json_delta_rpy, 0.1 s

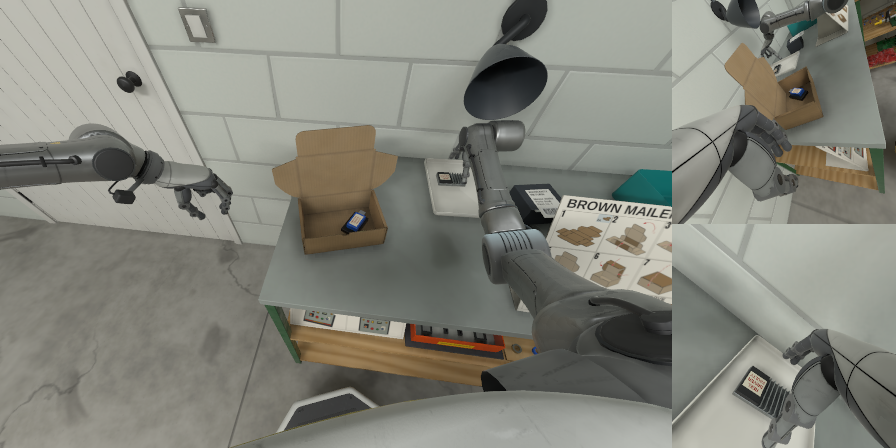R 737 -590 855, 5 -2 -100, 96 -28 5, 104, tips 9 -10 133, 26 112 135, 7 112 135, -11 44 71. L 609 176 964, 0 0 -100, -29 96 0, 34, tips 14 -25 134, 25 -76 136, 7 -76 135, -11 -43 72. Base. Head -13 51. Camera 130 -18 1442, 61 -14 -78, -23 -97 0

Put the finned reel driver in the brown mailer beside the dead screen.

{"right": {"position": {"x": 3.7, "y": 0.6, "z": -9.5}, "rotation": {"roll": 0.5, "pitch": 1.0, "yaw": -1.0}, "grip": 0.87, "thumb": {"thumb_x": 0.5, "thumb_y": 3.6, "thumb_z": 0.1}, "index": {"index_x": 0.0, "index_y": -3.8, "index_z": 0.1}, "middle": {"middle_x": 0.0, "middle_y": -3.3, "middle_z": -0.1}}}
